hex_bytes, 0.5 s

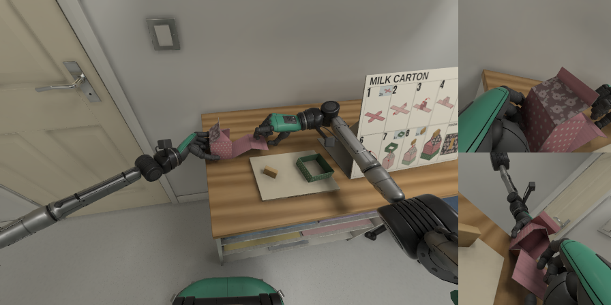R 116 412 420, -53 84 9, -84 -53 -11, 24, tips 16 20 107, 16 74 108, 6 44 74, -10 40 66, -21 39 60. L -43 418 399, 91 40 12, 6 16 -99, 45, tips 14 -7 124, 15 -91 126, 7 -43 70, -10 -41 62, -21 -40 56. Base. Head -2 41. Camera 449, 0 74 67, 100 0 0

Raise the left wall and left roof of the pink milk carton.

81F8718646907EB82FBAA8008008008008008008008008008008008008008008008008008008008008008BB800800800800800800800800800800800800800800800800800800800800
